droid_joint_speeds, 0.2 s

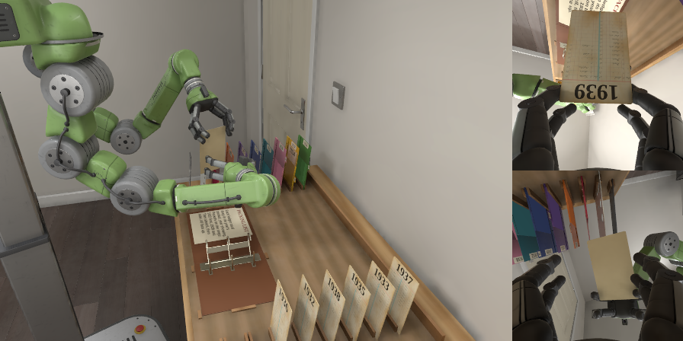R joints 36 -20 61 56 150 -157 -96, 440 -185 218, 19 97 -18, -95 22 22, 106, tips 18 -61 146, 18 61 147, -18 61 147, -18 -61 147. L joints -25 12 31 102 165 147 -3, 432 -146 312, 2 -72 -69, 100 3 0, 75, tips 18 48 147, 18 -43 147, -18 -41 147, -18 40 147. Torso joints 797. Base. Camera -48 -1060 719, 50 73 -46, 82 -57 -1

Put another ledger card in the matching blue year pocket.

[0.06, 0.00, 0.08, 0.17, -0.60, 0.16, 0.29, 0.15, 0.000, 0.000, 0.000, 0.000, 0.000, 0.000, 0.000, 0.000, 0.000, 0.000, 0.000, 0.000, -0.02, 0.01, -0.01, 0.00, -0.01, -0.03, 0.06, 0.52, 0.000, 0.000, 0.000, 0.000, 0.000, 0.000, 0.000, 0.000, 0.000, 0.000, 0.000, 0.000, 0.000, 0.000, 0.000, 0.00]
